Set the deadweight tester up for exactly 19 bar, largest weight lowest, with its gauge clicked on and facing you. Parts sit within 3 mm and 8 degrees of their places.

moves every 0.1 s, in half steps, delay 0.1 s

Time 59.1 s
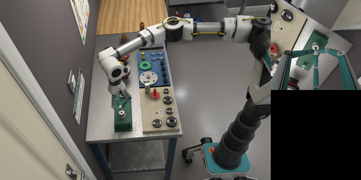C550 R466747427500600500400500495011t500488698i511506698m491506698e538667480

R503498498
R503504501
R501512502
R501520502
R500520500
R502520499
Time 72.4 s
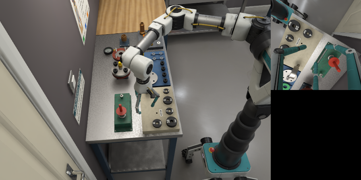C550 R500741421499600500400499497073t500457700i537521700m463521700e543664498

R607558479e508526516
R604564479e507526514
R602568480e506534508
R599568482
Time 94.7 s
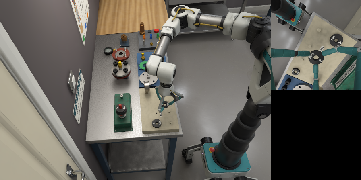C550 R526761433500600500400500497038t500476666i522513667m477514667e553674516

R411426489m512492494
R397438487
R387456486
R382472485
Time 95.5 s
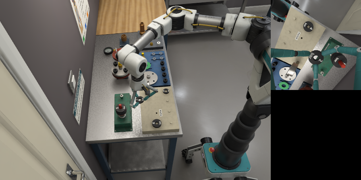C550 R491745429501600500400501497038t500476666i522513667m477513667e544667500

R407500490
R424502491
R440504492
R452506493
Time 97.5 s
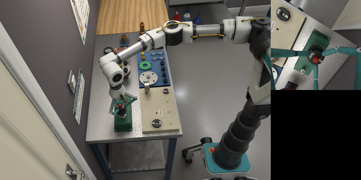C550 R466755426500600500400500497038t500476666i521514667m477513667e538672479

hold
hold
R503496498t500506497i492495496m510495495
Rt500502499i497498499m504498499
R502494499t500499500i500500501m500500501
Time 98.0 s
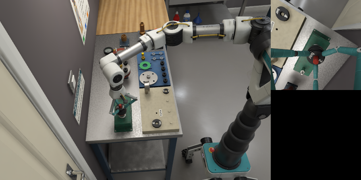C550 R467755426500600500400500497038t500475666i521514667m477513667e538673479

R502490499t500499500i501501500m499500500
R502470499t500498500i501501500m498501500
R504446499t500498500i502501499m498501499
R509422503t500495507i505503507m496503508
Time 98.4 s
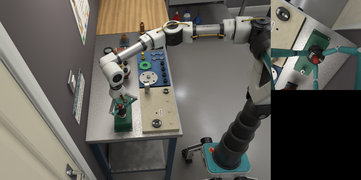C550 R466754426500600500400500497042t500473667i523515667m475514668e538672479

R516412513t500489523i509505523m492505524
R536426536t500488530i510505530m495503527
R555450562m497502518
R574474583t500496509i503501509m497502509
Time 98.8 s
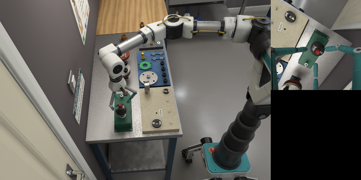C550 R469741429500600500400500497066t500461691i534521691m466519691e539665485

R581488593
R584496593
R584500593
R583508592
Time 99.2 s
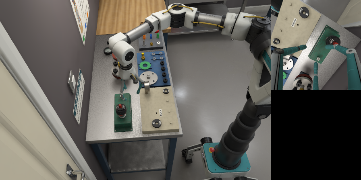C550 R481738444499600500400499497074t500457700i537522700m462521700e546664506

R580516588
R575524584
R571530578
R558530562
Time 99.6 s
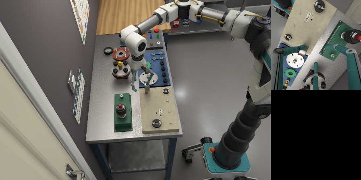C550 R494741460499600500400499497074t500457700i537522700m462521700e557665523

R543526546
R527516526
hold
hold
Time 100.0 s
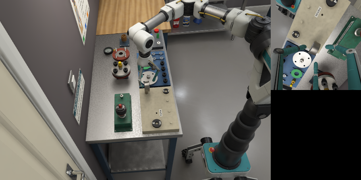C550 R502746470500600500400500497074t500457700i537522700m462521700e565667532

hold
R499514498e498498497
R494532499e497506495
R494544499
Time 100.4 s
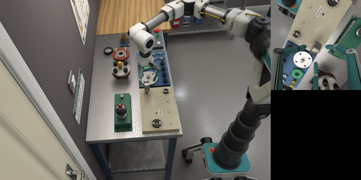C550 R503746470500600500400500497074t500457700i537522700m462521700e566667532

R497548499
R500544500
R503538498
R502524496
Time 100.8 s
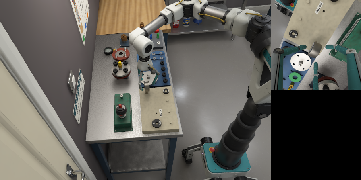C550 R502754470500600500400500497074t500457700i537522700m462521700e565669531

R502510496
hold
hold
hold
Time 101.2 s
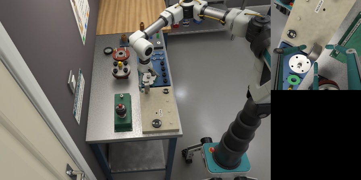C550 R502758470500600500400500497074t500457700i537522700m462521700e565671531

Rt500521500i482489500m518490500
hold
hold
Rt500506499i495497499m506496499
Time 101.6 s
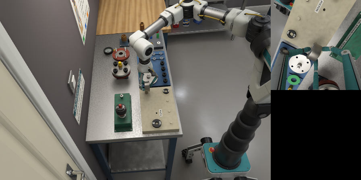C550 R502758470500600500400500497040t500474700i522514700m477514700e565671531

Rt500509498i494495498m507494498
Rt500512497i492492498m509492497
Rt500515496i491490497m510490496
Rt500517495i491488497m509488496
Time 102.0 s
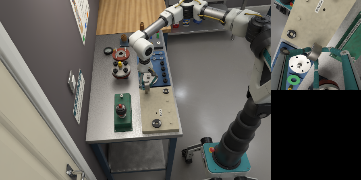C550 R502758470500600500400500497035t500475700i519513700m481513700e565671531

Rt500520495i491487497m508486496
Rt500522494i492486497m507485497
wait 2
R502480499
R503462498
R503440498
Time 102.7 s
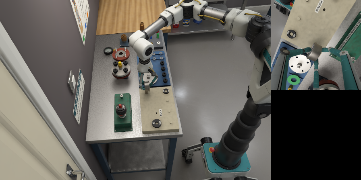C550 R502758470500600500400500497033t500475700i519513700m482513700e565671531

R501426497
R484420491
R464424486
R433444475
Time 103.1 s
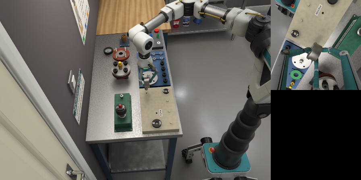C550 R501747470500600500400500497033t500475700i519513700m482512700e565667531

R407468466
R390484461
R384490460
R393492463
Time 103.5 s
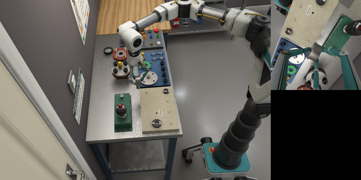C550 R487740465501600500400501497033t500475700i519513700m482512700e556665521

R407496466
R427500474
R445504479
R468504488
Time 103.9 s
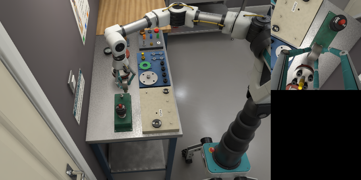C550 R470740459501600500400501497033t500475700i519513700m482513700e546665505

hold
hold
hold
hold
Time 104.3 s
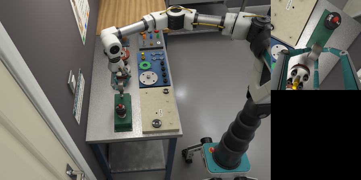C550 R465741458500600500400500497033t500475700i519513700m482512700e544665500

R501502497
R499510498
R499516498
R501518497
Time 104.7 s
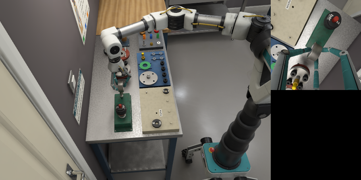C550 R465742458500600500400500497033t500475700i519513700m482512700e544666500

hold
R503504498
hold
hold
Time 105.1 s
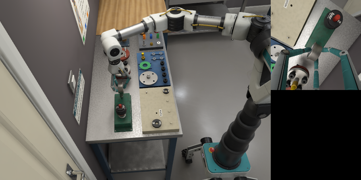C550 R465744458500600500400500497033t500475700i519513700m482512700e544667500

hold
R503500498t500502500i500499500m499499500
R503502498t500501500m500499500
R503502498t500500499i501500500m499500500
Rt500500499i501500500m499500500
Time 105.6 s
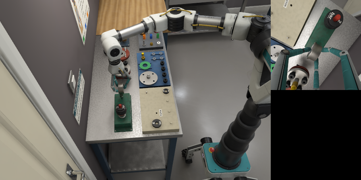C550 R465745458500600500400500497036t500474701i519513700m481513700e544667500

Rt500499500i502500500m498500500
Rt500498500i502501500m498501500
R502496499t500492501i509504501m492504501
R502490499t500484500i517508500m483508500
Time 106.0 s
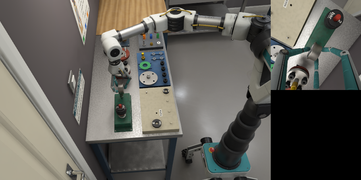C550 R465745458500600500400500497041t500471700i521515701m479515700e544667500

R501472497t500483500i517508500m482508500
R501450497t500488499i513506499m486506499
R496432498t500493499i508504499m492504499
R489428498499500503500
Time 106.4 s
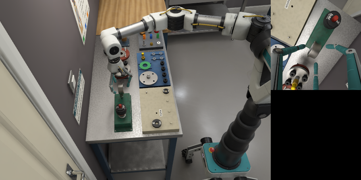C550 R464740458500600500400500497082t500452700i541524701m459524700e544666499

R471444496501500509500t500498500
R452468496500500514500t500499500m499501500
R449492496500498514500t500499500i501500500
R455506497499500510500
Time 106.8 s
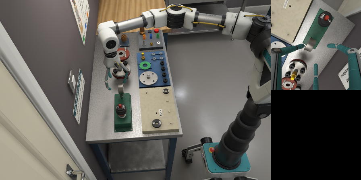C550 R458732458495600500400495496088t500449700i544525700m456525700e543661497

R473508496
R489504498501500504500
hold
hold
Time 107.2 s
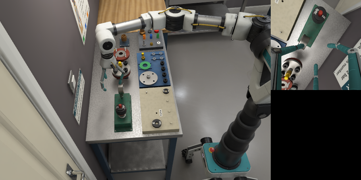C550 R453734457492600499400492496089t500449700i544525700m456526700e541662493

hold
hold
R502508496
R503518498
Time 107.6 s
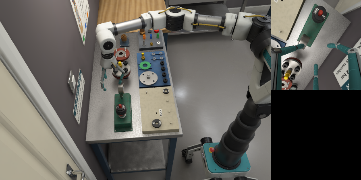C550 R453734458491600500400491496089t500449700i544525700m456526700e542662494

R503524498
R503524498
R503528498
R501534497
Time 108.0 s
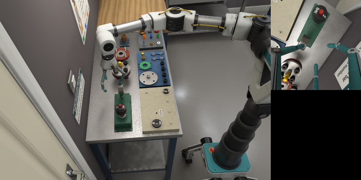C550 R453736457492600499400492496088t500450699i544525700m456526700e541663493

R499534498t500497501
hold
Rt500495502
Rt500494503
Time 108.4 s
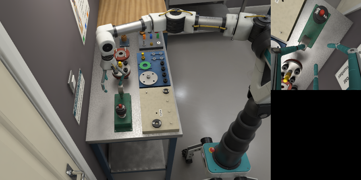C550 R453737458494600499400494496087t500452698i544525700m456526700e541664491

Rt500493503
Rt500492503
Rt500491503
R499516498t500490503
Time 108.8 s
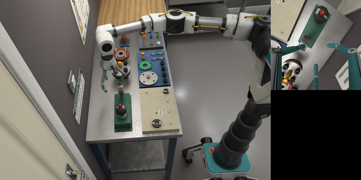C550 R453736457494600499400494496086t500453699i544525700m456526700e540664490

R499492498t500489502
R502464499
R508436497t500489501
R531412499501500512500t500500499
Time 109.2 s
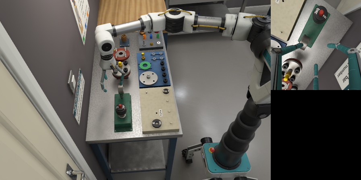C550 R453734457493600500400493496093t500443701i544525700m456526700e541663491

R558412500499500517500t500506499
R588426502499500524500t500506499
R611440501499500527500t500504499e577470636
R626450498498500530500e585478631
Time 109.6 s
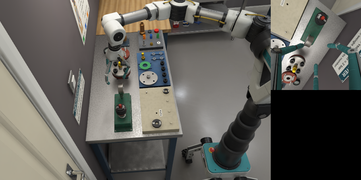C550 R461720458482598500402482497090t500447700i544525700m456526700e547656506

R630456497498500530500
R629460496498498530500
R625460496498498530500
R609466497499498524500
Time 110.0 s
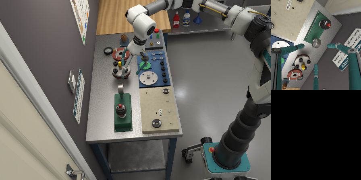C550 R481713459463593499407463497089t500449700i544525700m456526700e561652527

R587472497501500519500
R557482496499500510500
hold
R512496497
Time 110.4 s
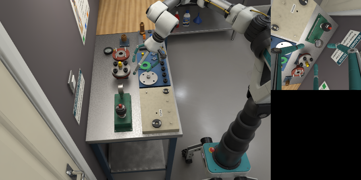C550 R494708459453588498412453497089t500449700i544525700m456526700e571652536

R505498497500500500500
hold
hold
hold
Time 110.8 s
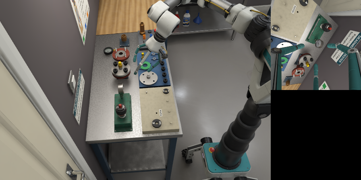C550 R495708459453588498412453497089t500449700i544525700m456526700e572652537

R502498499
hold
hold
hold
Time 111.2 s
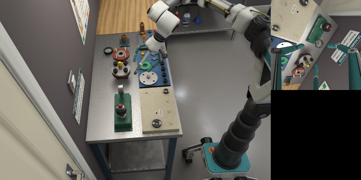C550 R495708459453588498412453497089t500449700i544525700m456526700e572652537

hold
hold
hold
hold
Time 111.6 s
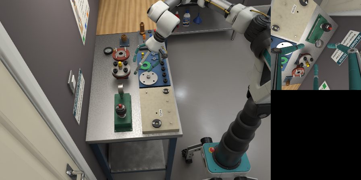C550 R495708459453588498412453497089t500449700i544525700m456526700e572652537

done
